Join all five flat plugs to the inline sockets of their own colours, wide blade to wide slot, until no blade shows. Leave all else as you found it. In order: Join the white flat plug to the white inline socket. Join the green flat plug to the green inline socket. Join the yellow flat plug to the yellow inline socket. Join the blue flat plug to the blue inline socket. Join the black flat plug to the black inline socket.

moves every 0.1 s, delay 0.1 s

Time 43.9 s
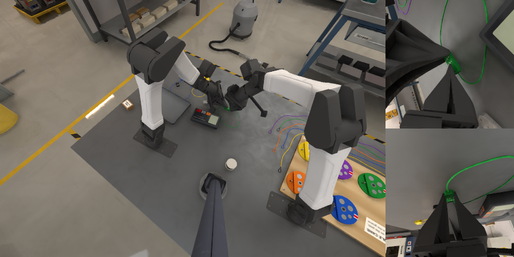C562 R550659363455588511462492408015 L543659366576564495435576501000

R507502494498500496500
R499500498500499499500
R498499499501499500500
R499499500
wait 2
R501499501500500500511 L484520499500498512500
L491510500500499507500
L497502500500500503500
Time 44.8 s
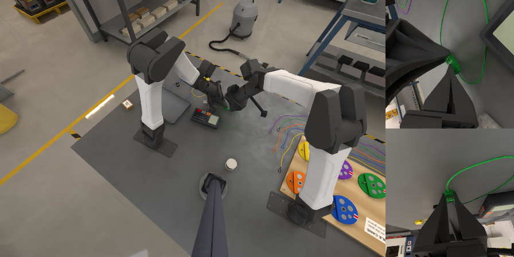C562 R550659362455589511462492408015 L543659366577564495436577501000

R500498500 L500496499500501500500
R500493499 L500490499
R501486499500499500500 L498484498501501499500
R503478497 L494478500
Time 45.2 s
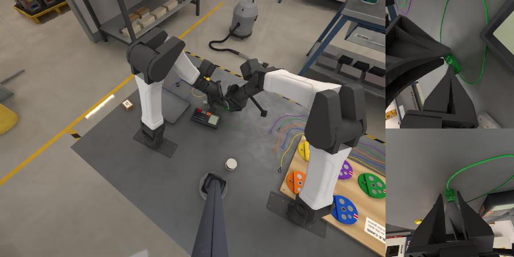C562 R550659363455588511462492408026 L543657366577564495436577501000

R505473496500499501500 L490476499
R505477495 L490482498
hold
R502493494
